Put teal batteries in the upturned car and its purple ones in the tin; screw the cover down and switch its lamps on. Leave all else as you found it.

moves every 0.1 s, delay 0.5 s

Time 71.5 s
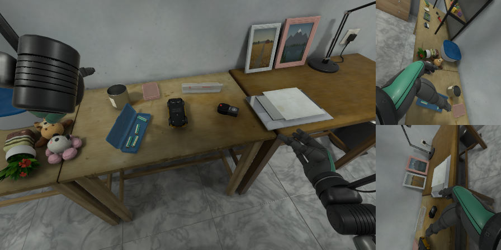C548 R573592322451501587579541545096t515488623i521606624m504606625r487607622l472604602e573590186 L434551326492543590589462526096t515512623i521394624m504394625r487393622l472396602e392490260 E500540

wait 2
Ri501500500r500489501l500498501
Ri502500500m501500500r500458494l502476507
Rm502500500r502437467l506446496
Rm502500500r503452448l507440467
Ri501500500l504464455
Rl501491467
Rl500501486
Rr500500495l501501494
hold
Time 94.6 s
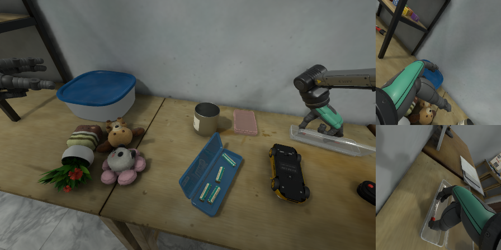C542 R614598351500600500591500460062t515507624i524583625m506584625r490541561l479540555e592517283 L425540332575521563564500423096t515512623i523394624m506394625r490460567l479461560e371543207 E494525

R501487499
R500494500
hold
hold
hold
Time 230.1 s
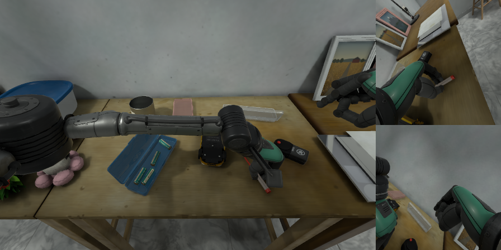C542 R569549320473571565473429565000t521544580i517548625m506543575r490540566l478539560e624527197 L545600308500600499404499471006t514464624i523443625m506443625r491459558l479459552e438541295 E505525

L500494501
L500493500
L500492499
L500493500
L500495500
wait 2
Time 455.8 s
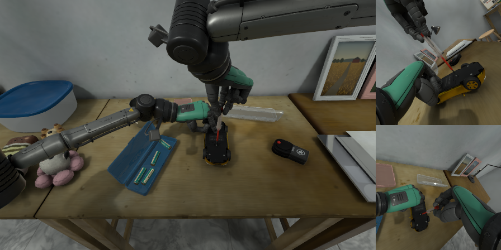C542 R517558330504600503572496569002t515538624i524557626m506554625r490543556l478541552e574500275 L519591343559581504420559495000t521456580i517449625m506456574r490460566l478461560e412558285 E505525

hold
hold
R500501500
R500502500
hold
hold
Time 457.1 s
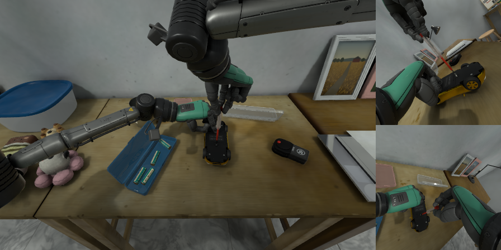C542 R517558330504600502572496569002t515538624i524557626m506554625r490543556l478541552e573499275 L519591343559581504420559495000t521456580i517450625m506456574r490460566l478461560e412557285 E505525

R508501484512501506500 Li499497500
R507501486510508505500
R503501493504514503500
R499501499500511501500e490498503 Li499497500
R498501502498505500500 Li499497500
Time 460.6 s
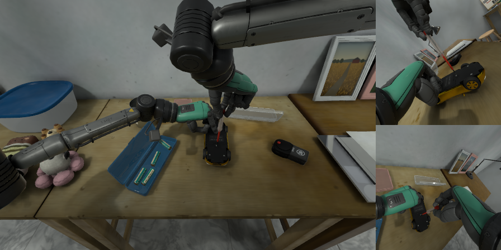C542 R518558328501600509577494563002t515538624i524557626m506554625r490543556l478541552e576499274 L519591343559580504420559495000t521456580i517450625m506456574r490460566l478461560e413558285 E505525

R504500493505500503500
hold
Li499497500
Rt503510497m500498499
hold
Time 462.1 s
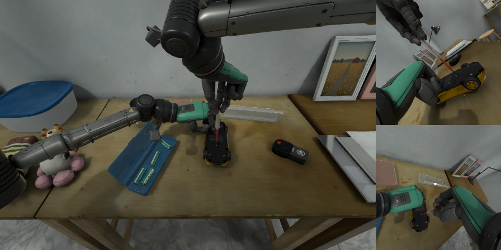C542 R516558332506600497570498571002t516538624i524557626m506554625r490543556l478541552e571500276 L519591343559580504420559495000t521456580i517449625m506456574r490460566l478461560e413558284 E505525

R502501497502514502500
hold
R497500506496502498500
R494500515489500495500
R492501517488498494500
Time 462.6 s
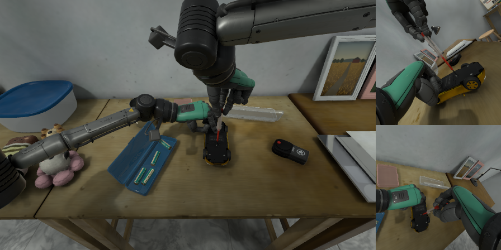C542 R518558329501600507569494572002t516538624i524557626m506554625r490543556l478541552e578499273 L519591343559580504420559495000t521456580i517450625m506456574r490460566l478461560e412558285 E505525

R494501510493494497500e489500503
R500500500500493500500
R505500493505496503500
R505500492506499503500
R503500495
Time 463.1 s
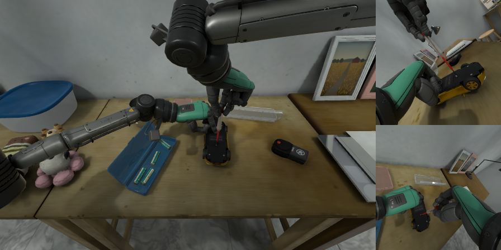C542 R517558330503600503577495564002t516538624i524557626m506554625r490543556l478541552e572500276 L519591343559581504420559496000t521456580i517450625m506456574r490460566l478461560e412558285 E505525

Rt501510497
hold
hold
hold
R500501499501500501500
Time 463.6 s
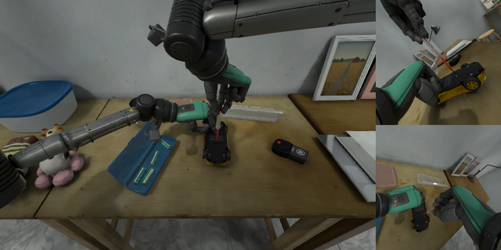C542 R517558330504600502573496569002t516538624i524557626m506554625r490543556l478541552e573499275 L519591343559581504420559496000t521456580i517450625m506456574r490460566l478461560e412558285 E505525

hold
hold
R501501500501500500500
Rt501507498i499494498m500499500
Rt501508497i499493497m500499499
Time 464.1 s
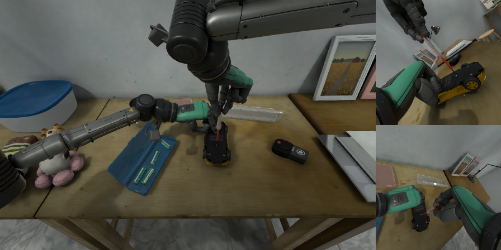C542 R517558330503600503573496569002t515538624i524557626m506554625r490543556l478541552e574499275 L519591343559581504420559495000t521456580i517450625m506456574r490460566l478461560e412558285 E505525

R500500500500500501500t501509497m500498499
Rt502510497i498492497
Rt502508497i498493497
Rt502506498i498494498m500499500
hold
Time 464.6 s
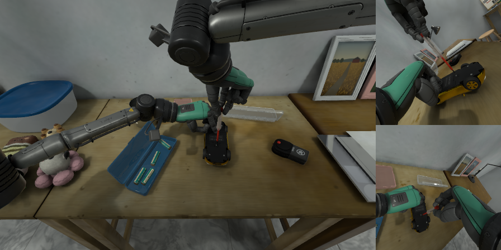C542 R517558330503600505573495569002t515538625i524557626m506554625r490543556l478541552e575499274 L519591343559581504420559495000t521456580i517450625m506456574r490460566l478461560e412558285 E505525

hold
Rt501507498
hold
hold
hold
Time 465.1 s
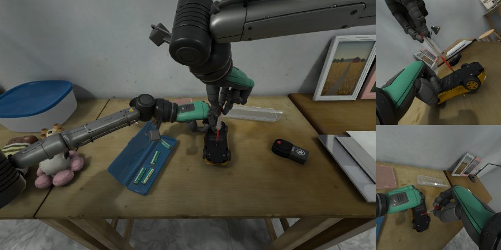C542 R517558330502600505573495569002t515538624i525557625m506554625r490543556l478541552e575499274 L519591343559581504420559495000t521456580i517450625m506456574r490460566l478461560e412558285 E505525

hold
R500500501
hold
R499500501
hold
hold
Li500498500
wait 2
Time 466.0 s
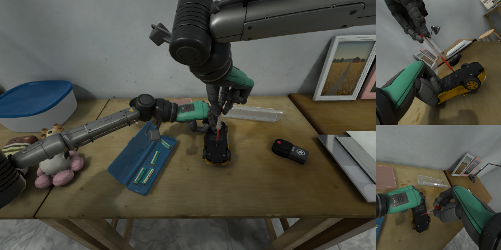C542 R517558330502600505573495569002t515538624i525557626m506554625r490543556l478541552e575499274 L519591343559581504420559495000t521456580i517450625m506456574r490460566l478461560e412558285 E505525

hold
R500501500
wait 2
R500501500
Li499498500
hold
Rt502508498i498492497
Rt502509497m500498499
R500501500500499500500t502510497i498491497
R500501500500495500500 Li499497500
R501501500500490500500m500498499
R501501500500484500500
R501501500500478500500e521500491
R501501500500471500500
R502501500500466501500
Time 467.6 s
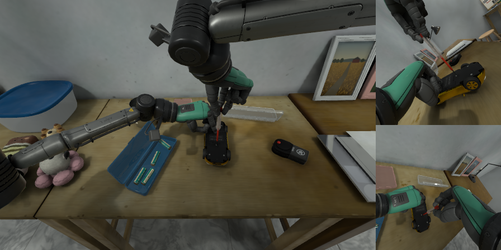C542 R517558330502600505572495569002t515539624i525557625m506554625r490543556l478541552e575499274 L519591343559581504420559495000t521456580i517450625m506456574r490460566l478461560e412558285 E505525

R502501499500461501500e538512483
R502501500501458501500
R502501500501457501500
R502501501500457501500e531519483
R502501501500457501500
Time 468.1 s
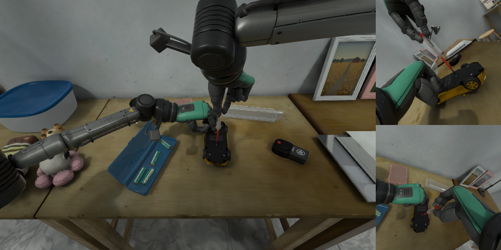C542 R517558330501600505548495588002t516539624i525557626m506554625r490543556l478541552e583500271 L519591343559580504420559495000t521456580i517450625m506456574r490460566l478461560e412558285 E505525

R502501502500457502500
R502501503500457502500
R502501503500457501500
R502501503500457501500e497521510
R501501503500457501500
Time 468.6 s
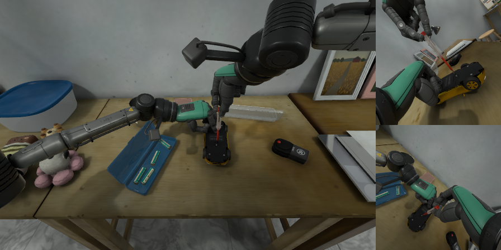C542 R518558330497600504480496598002t516539624i525557626m506554625r490543556l478541552e600507263 L519591343559581504420559495000t521456580i517449625m506456574r490460566l478461560e412557285 E505525

R500501503499457501500
R499501503499457501500e476515524
R499501502499459501500
R498501502500462501500
R498501502499467500500
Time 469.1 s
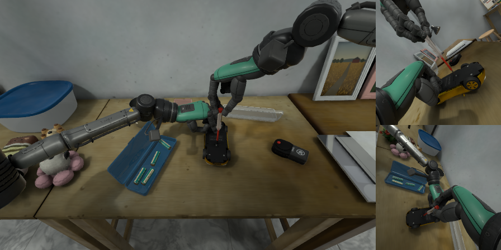C542 R519558330494600500419495559002t516539624i525557626m506554625r490543556l478541552e605518262 L519591343559581504420559495000t521456580i517450625m506456574r490460566l478461560e412558285 E505525

R499501501499472500500e471500517
R499501501499479500500 Li499498500
R499501501500485500500
R500501500500492499500
R500501500
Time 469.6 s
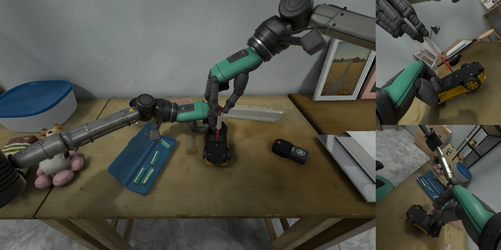C542 R518558331495600495401494492002t516539624i525557626m506554625r490543556l478541552e594525273 L519591343559581504420559495000t521456580i517450625m506456574r490460566l478461560e412557285 E505525

hold
hold
hold
hold
R500499500i497491496m500499500
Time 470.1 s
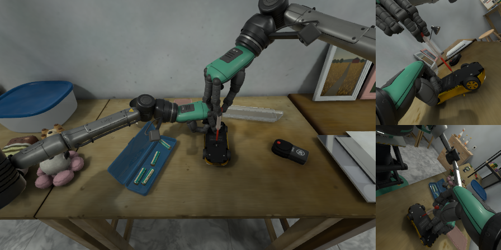C542 R518559332496600493409494460002t516539624i525557626m506554625r490543556l478541552e584525279 L519591343559581504420559495000t521456580i517450625m506456574r490460566l478461560e412558285 E505525

R500498500500501500500
R501497500500507500500
R501497500500514500500
R502498499500523501500
R502499499500532501500e532496481
R503499498500542500500
R502499498500548500500
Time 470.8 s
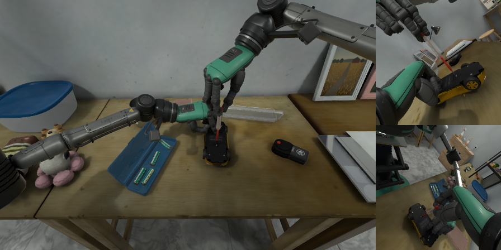C542 R518558331497600493409494459002t516539624i524557625m506554625r490543556l478541552e583525279 L519591343559580504420559495000t521456580i517450625m506456574r490460566l478461560e412558285 E505525

R501500497500550501500e531481470
R500500496500550501500
R500499496500549501500e513469478
R500499496500547500500e503470485
R500499497500546500500e493469493
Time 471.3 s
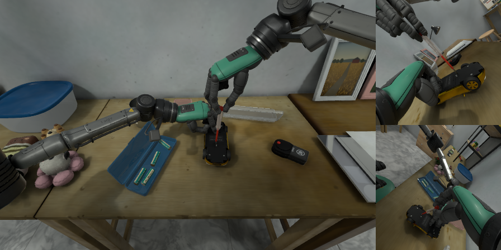C542 R519558331495600495400495503002t515539624i524557625m506554625r490543556l478541552e596523271 L519591343559580504420559495000t521456580i517450625m506456574r490460566l478461560e412558284 E505525

R499501497500549500500 Li499497500
R498499498500552500500e473467508
R497500499500555499500
R497499499500559498500e448469522
R497500500500560498500
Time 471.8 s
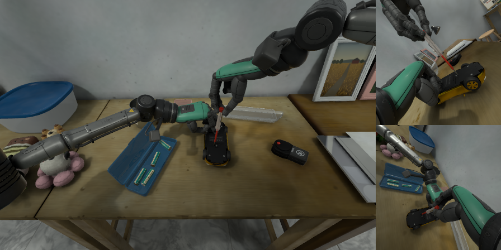C542 R519558330492600501437494577002t515539624i524557625m506554625r490543556l478541552e606512259 L519591343559581504420559496000t521456580i517450625m506456574r490460566l478461560e413558285 E505525

R497500500500558498500e439484523
R497501500499551499500
R497501500499543499500
R498501500499534499500e465502512
R498501500499526499500
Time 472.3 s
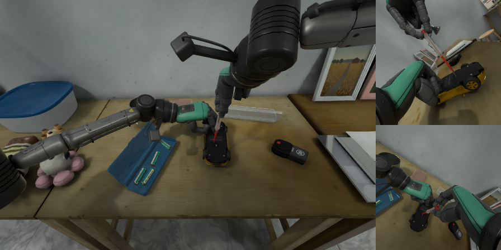C542 R518558329495600506522495597002t515539624i524557625m506554625r490543556l478541552e592497264 L519591343559581504420559495000t521456580i517450625m506456574r490460566l478461560e412558285 E505525

R499500500499517499500
hold
R500500500
hold
hold
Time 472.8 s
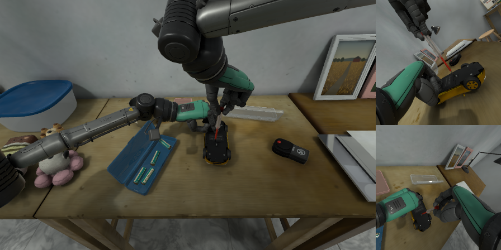C542 R517558329501600508587495550002t515539624i524557625m506554625r490543556l478541552e568493273 L519591343559581504420559495000t521456580i517450625m506456574r490460566l478461560e412557284 E505525

R500500501499501499500
R500499502498502499500
R500499503497503499500
R500500504496502499500
hold
hold
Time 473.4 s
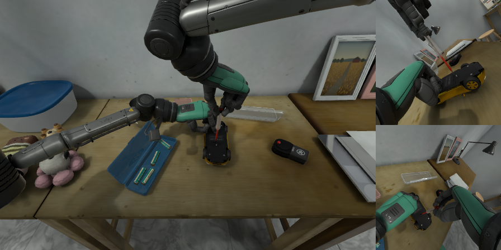C542 R517558329503600506593495536002t515539624i524557625m506554625r490543556l478541552e564494275 L519591343559581504420559495000t521456580i517450625m506456574r490460566l478461560e412558285 E505525

hold
hold
hold
hold
hold
